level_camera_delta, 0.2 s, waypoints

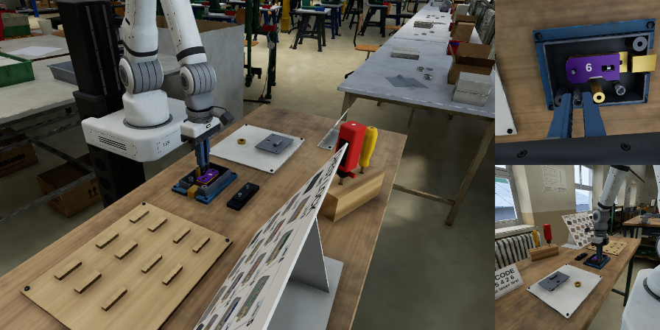R -111 441 752, 1 100 0, -49 0 -87, 11. Base. Camera 490, 1 52 86, 100 -2 0

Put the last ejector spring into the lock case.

R500507500500500500496
